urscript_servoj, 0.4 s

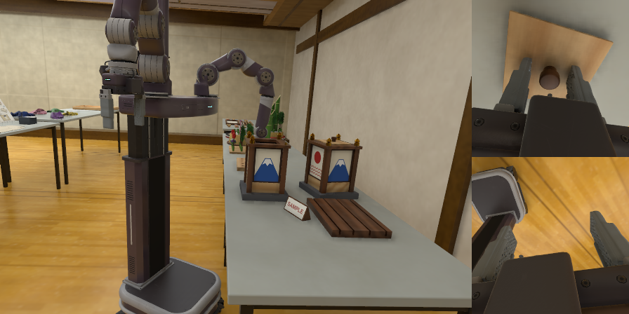R joints 60 28 1 118 0 33 -60, 239 -499 349, 0 0 -100, 0 -100 0, 94. L joints 33 59 47 81 1 -7 -93, 299 341 26, 0 1 -100, -86 -51 -1, 46. Torso joints 874. Base. Camera 846 -1058 443, -43 88 -22, 89 45 5
servoj([1.0498, 0.4887, 0.0088, 2.0662, -0.0007, 0.5793, -1.0494]) # right
rq_move(0) # right
servoj([0.5676, 1.0255, 0.8253, 1.4096, 0.0151, -0.1267, -1.6205]) # left
rq_move(130) # left
set_torso([0.874])
set_base([0.000, 0.000, 0.0000])

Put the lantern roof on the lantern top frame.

servoj([0.5659, 1.0267, 0.8249, 1.4094, 0.0252, -0.1264, -1.6283]) # left
rq_move(255) # left
